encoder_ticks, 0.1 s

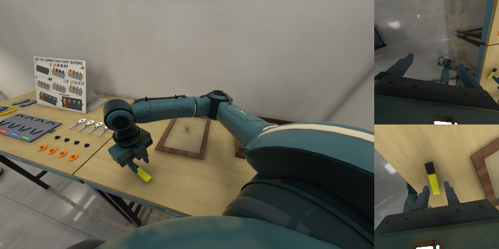R joints 77 30 -77 113 82 -101 65, 388 -78 55, 0 -1 -100, 27 -96 0, 37. L joints 148 62 -129 82 112 -108 27, 425 446 286, 0 0 -100, 22 -98 0, 110. Torso joints 296. Base. Head -38 39. Camera 97 -52 435, 61 -48 -64, -62 -78 0
2919,2385,1177,3331,2978,901,2789,37,3730,2756,578,2979,3321,825,2350,110,296,0,0,2048,1612,2497

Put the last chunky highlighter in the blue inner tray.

2916,2366,1173,3315,2968,907,2798,37,3730,2756,578,2979,3321,825,2350,110,296,0,0,2048,1611,2497
